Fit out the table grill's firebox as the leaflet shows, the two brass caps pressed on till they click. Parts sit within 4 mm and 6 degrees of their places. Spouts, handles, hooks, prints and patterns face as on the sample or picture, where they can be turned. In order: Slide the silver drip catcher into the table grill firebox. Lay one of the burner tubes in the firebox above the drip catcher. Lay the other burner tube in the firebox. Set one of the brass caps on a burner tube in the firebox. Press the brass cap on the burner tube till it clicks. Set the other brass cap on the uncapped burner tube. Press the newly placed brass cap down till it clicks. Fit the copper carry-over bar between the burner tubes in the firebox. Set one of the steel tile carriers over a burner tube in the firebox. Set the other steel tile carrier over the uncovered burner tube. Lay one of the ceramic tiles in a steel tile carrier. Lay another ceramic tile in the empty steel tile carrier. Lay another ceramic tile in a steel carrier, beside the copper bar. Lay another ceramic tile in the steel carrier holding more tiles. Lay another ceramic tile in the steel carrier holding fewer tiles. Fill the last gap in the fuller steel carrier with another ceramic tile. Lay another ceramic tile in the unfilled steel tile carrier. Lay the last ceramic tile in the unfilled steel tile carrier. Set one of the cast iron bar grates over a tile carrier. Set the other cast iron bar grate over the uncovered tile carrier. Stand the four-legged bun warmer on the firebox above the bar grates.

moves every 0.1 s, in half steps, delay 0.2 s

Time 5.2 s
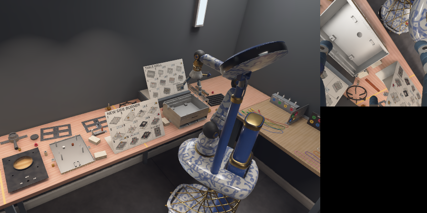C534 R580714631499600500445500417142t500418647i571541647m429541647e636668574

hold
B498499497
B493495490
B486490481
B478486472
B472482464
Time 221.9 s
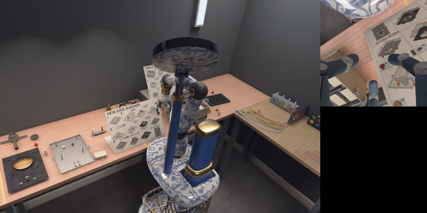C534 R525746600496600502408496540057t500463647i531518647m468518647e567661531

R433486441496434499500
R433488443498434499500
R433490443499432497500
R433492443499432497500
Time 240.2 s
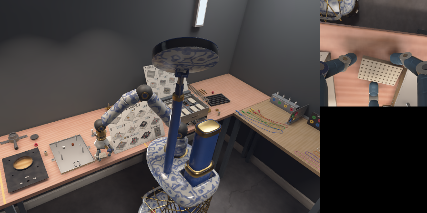C534 R431793533500600500401500483064t500459646i534520647m466520647e493680549

Rt500502500i498499500m502498500
Rt500508500i493496500m507495500
Rt500502501i499499500m501499500
Rt500504500i494496499m506497499
Rt500508498i490494497m511494497
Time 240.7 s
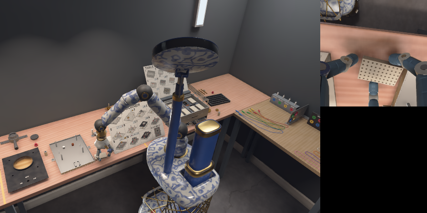C534 R432794533500600500401500483056t500464646i531518647m469518647e494680549

Rt500510497i488493496m513493496
Rt500508498i488494497m512494497
hold
hold
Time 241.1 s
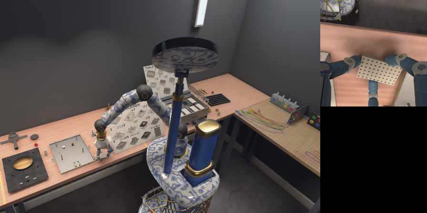C534 R432794533500600500401500483048t500468646i529515646m472515646e493680549

Rm512495496
R500494500
R500476500
R500454500
R502426501500502500500
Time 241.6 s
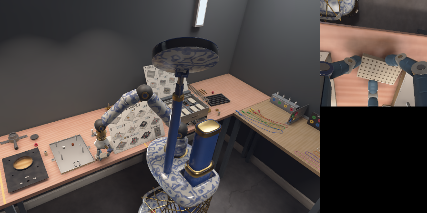C534 R431793533500600500401500483048t500468646i528515646m472515646e494680549

R506404502
R516394510500504500500
R530396518500506500500
R550410532498510499500
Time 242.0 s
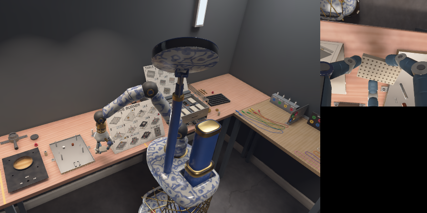C534 R432778533500600499401500484048t500468646i528515646m472515646e501674549

R569426540498516499500
R583442549499520497500
R590454554499520497500
R593462555499520497500
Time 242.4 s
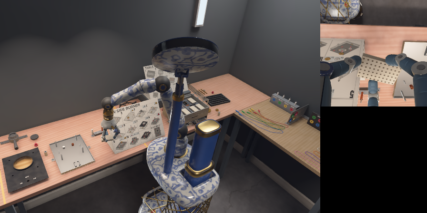C534 R444757540499600498400499494048t500469646i528515646m472515646e517665550

R593462555499520497500
R593462557498522499500i488495496m512496496
R593462555498522499500
R593462555497522497500
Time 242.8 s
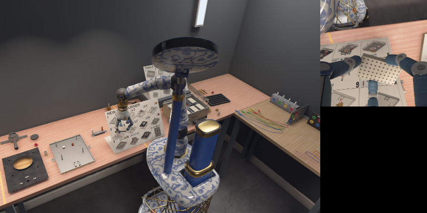C534 R461749551499600497400499507048t500469646i528515646m472515646e539659547

R593462557497520497500
R592466559499520497500
R592468559499522497500
R591472562499522497500
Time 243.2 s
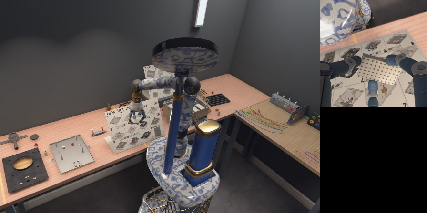C534 R484740564497600495403499524048t500469646i528515646m472515646e557658539

R589478566499522497500
R588482570499522497500
R587488574499522497500
R586494578499522497500e506502500
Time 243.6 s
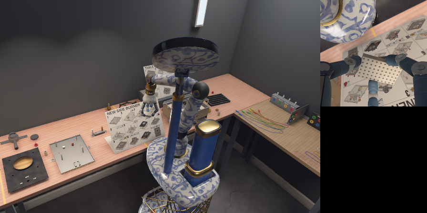C534 R503734577496600493408499540048t500469646i528515646m472515646e569661532

R583500579499522497500
R580506582499522497500
R577512585499522497500
R574518586499520497500
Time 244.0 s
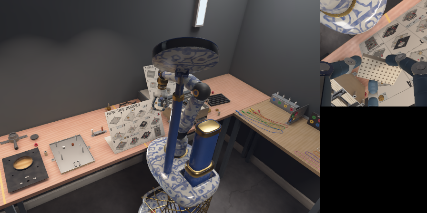C534 R521733594495600492416500554048t500469646i528515646m472515646e570661531

R572522588499520496500i487496496m513497496
R569524589499520496500
R569528589497520497500
R567530590499520497500
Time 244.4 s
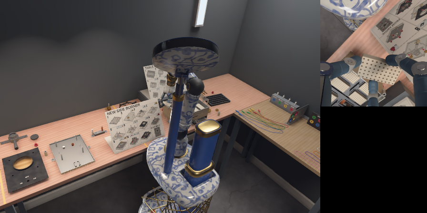C534 R537737612495599491425502566048t500469646i528515646m472515646e562659539

R567530590499520497500
R569530589499520497500
R569530589499520497500
R569530589499520497500
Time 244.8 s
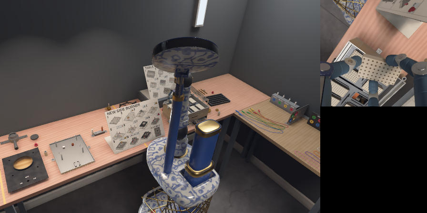C534 R551743631494599489435505576048t500469646i528516646m472516646e549659557

R569530591499522497500
R569530591499522497500
R567530588499520497500
R567530584500518500500
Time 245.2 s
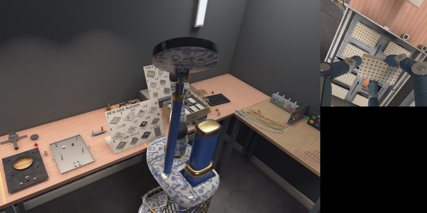C534 R566749650493599487448508585048t500469646i528516646m472516646e541667581

R560528577500518500500
R547522560501514498500
R533516541501510498500
R516508520
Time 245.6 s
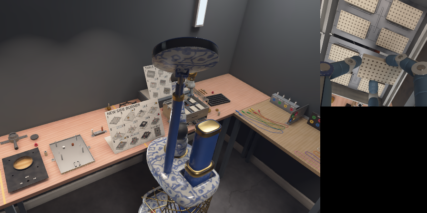C534 R579755667491599486459509591048t500469646i528516646m472516646e546680602

R506504508
hold
hold
R499514502502502501500
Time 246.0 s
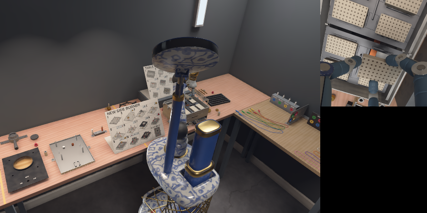C534 R582757671492599487462509592048t500469646i528516646m472516646e549686607

R497532503504502501500
R497548503
R497552501
R498544499t500504499
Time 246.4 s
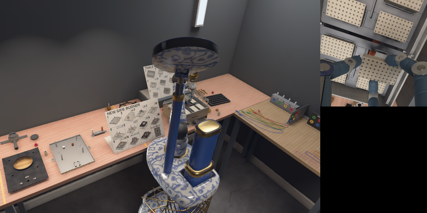C534 R582762671491599488463508593048t500469646i528516646m472516646e549686608

R499530497e489508507
R499516502503500497500e487504502
R501506504504500493500
hold
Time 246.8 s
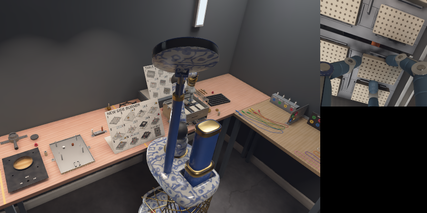C534 R582770671491599489463508593048t500469646i528516646m472516646e547688610

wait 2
Rt500502499i493498498m507498498
Rt500499500i499500500m501500500
Ri501500500m499500500
Rt500498500i501501500m499501500
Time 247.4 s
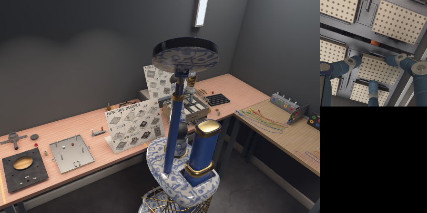C534 R582771672494599490463507593048t500469646i528516646m472516646e546688609

Rt500498500i501501500m498501500
Rt500498500i501501500m498502500
R500500500t500498500i502501500
hold
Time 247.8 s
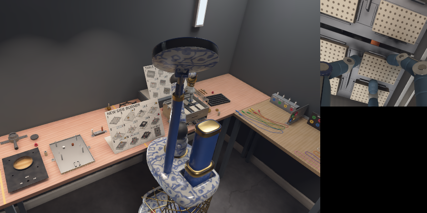C534 R582771672494599490463507593051t500467646i530516647m470516646e546688609

R499490502i501501500
R501474503
R508454507
R516436516503500499500t500499501
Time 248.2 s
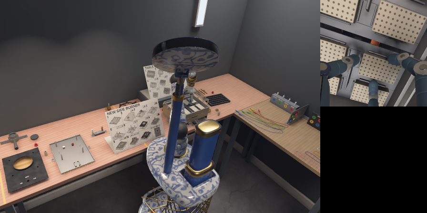C534 R582770672494599490463507593056t500465646i531517647m469517646e546688609

R530438529505498497500
R550456546508494496500
R560476558510492495500
R560490558510492495500
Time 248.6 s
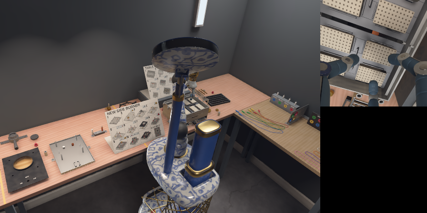C534 R585758676495600492463505593057t500464647i532518647m469518646e549687609

R550496546508494496500
R539498534508496496500
R522500522
R508500509
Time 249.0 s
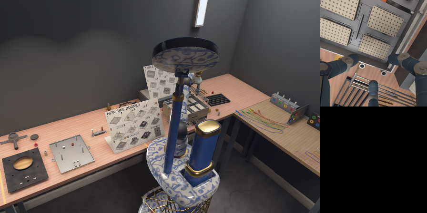C534 R597754687499600498458502591057t500463647i532518647m468518646e561698616

hold
R500498500
hold
hold
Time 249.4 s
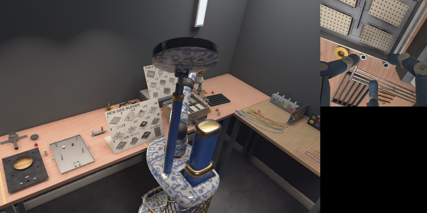C534 R600754690500600500457500590057t500463647i532518647m468518646e564701618

hold
B500496500
B500489500
B500480500
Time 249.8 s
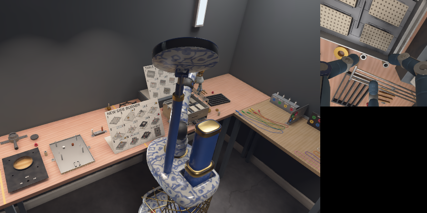C534 R600754690500600500457500590057t500463647i532518647m468518646e564701617

B500472500
B500465500
B500460500
B500455500
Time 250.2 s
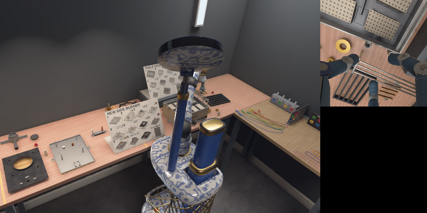C534 R608754695500600500457500590057t500463647i532518647m468518646e571701622

B500452500
B500450500
B500449499
B500449499
